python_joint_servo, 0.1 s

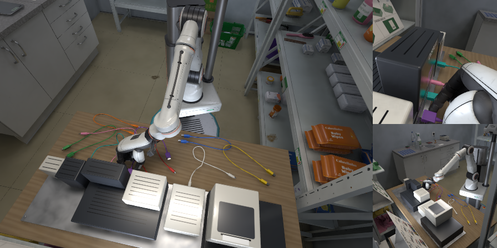R joints 27 12 109 -69 57 119, 546 -395 43, 39 -20 -90, -48 -88 -1, 5, tips 19 48 176, 23 85 179, 10 64 88, -14 61 80, -31 60 72. Torso joints 343. Base. Camera 866 -269 810, -54 18 -82, 23 97 5
arm.servo_j([0.465, 0.212, 1.907, -1.203, 0.994, 2.079])
arm.gripper.move(0.005)
arm.move_thumb(0.019, 0.048, 0.176)
arm.move_index(0.023, 0.085, 0.179)
arm.move_middle(0.010, 0.064, 0.088)
arm.move_ring(-0.014, 0.061, 0.080)
arm.move_little(-0.031, 0.060, 0.072)
torso.move(0.343)
base.move(0.000, 0.000, 0.000)

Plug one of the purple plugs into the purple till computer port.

arm.servo_j([0.465, 0.208, 1.910, -1.203, 0.990, 2.078])
arm.gripper.move(0.006)
arm.move_ring(-0.015, 0.060, 0.080)
